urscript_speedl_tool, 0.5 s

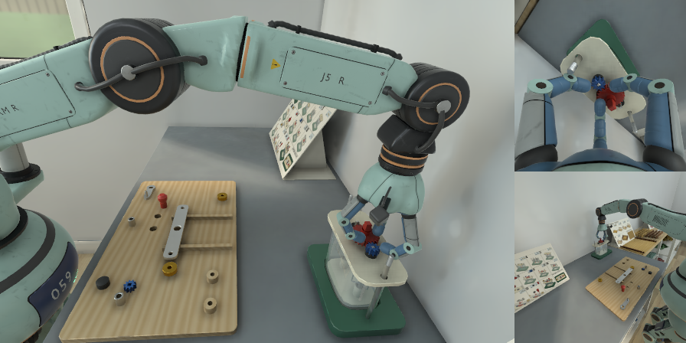R 215 331 352, 0 100 1, -44 0 90, 30, tips 0 -24 132, 20 12 133, -20 11 133. Base. Camera 492, 2 49 87, 100 -4 0

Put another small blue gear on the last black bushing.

speedl(in_tool([0.140, 0.066, -0.032, 0.01, -0.01, 0.65]), a=5)
rq_move(200)
set_thumb([0.000, 0.000, 0.000])
set_index([0.000, 0.000, 0.000])
set_middle([-0.002, 0.002, 0.000])
set_base([0.000, 0.000, 0.000])
